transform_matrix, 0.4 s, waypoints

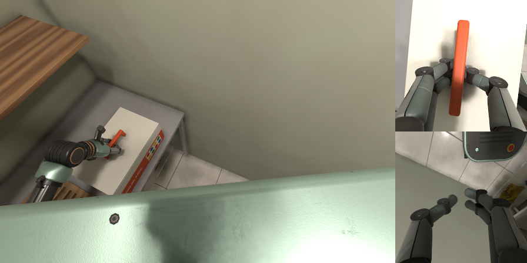R 184 -237 773, 15 0 -99, -1 100 0, 12, tips 0 -15 146, 12 14 147, -12 14 147. L 405 314 948, 44 -13 -89, -45 -89 -9, 0, tips 0 3 140, 12 -6 144, -12 0 140. Base. Camera 114 -5 1605, 44 -4 -90, -10 -100 0
right matrix: -0.989 -0.006 0.148 0.184 -0.005 1.000 0.003 -0.237 -0.148 0.002 -0.989 0.773; gripper: 0.012; thumb: 0.000 -0.015 0.146; index: 0.012 0.014 0.147; middle: -0.012 0.014 0.147
left matrix: 0.777 -0.454 0.437 0.405 -0.444 -0.886 -0.131 0.314 0.447 -0.092 -0.890 0.948; gripper: 0.000; thumb: 0.000 0.003 0.140; index: 0.012 -0.006 0.144; middle: -0.012 0.000 0.140
base: 0.000 0.000 0.000

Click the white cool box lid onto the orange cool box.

right matrix: -0.989 -0.006 0.149 0.184 -0.005 1.000 0.003 -0.237 -0.149 0.002 -0.989 0.774
left matrix: 0.771 -0.456 0.445 0.406 -0.445 -0.885 -0.136 0.313 0.455 -0.093 -0.885 0.954; thumb: 0.000 -0.010 0.133; index: 0.012 0.006 0.139; middle: -0.012 0.006 0.139
